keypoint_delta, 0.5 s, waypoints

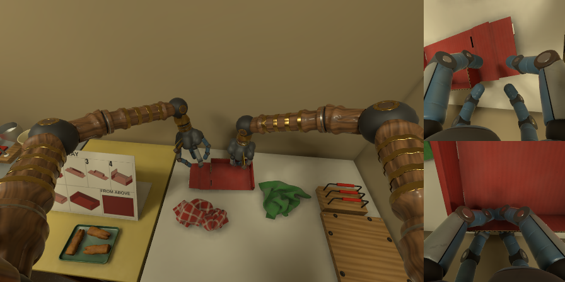R 135 799 621, 0 99 14, -70 -10 71, 1, tips 0 -10 178, 10 0 177, -1 11 177, -11 1 178. L -72 757 598, 24 95 -21, -88 12 -46, 62, tips 0 41 179, 40 0 179, 0 -41 179, -41 0 179. Base. Camera 864, 0 72 69, 100 0 0

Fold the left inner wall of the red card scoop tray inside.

R500500500496499503503500497t499529479i453504452m506467475r537485470 L451542497497490474517481445t500499500i500500500m500500500r500500500 B500500500
